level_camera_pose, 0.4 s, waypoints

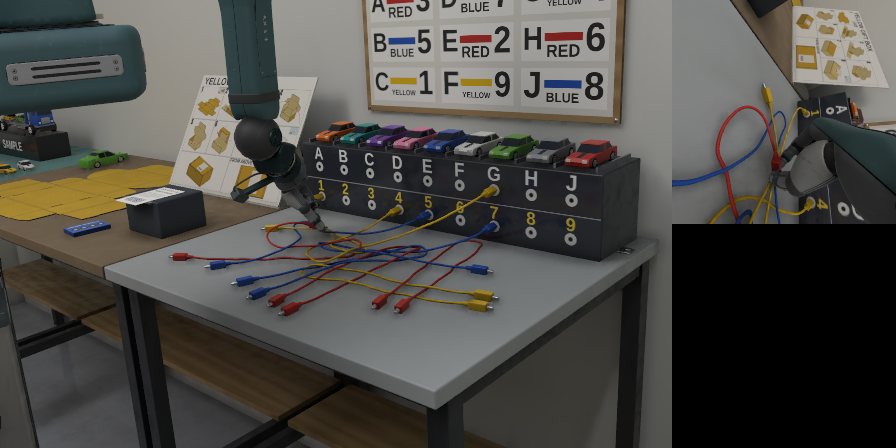R -57 377 1291, 50 86 3, -7 1 100, 0, tips 15 37 124, 16 59 125, 7 46 63. Base. Camera 407, -2 28 96, 100 7 0
R486594573550586503493501600000t500500500i500500500m500500500 B500500500

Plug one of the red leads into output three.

R485597573550586503493501600000t501504499i500496499m499499502
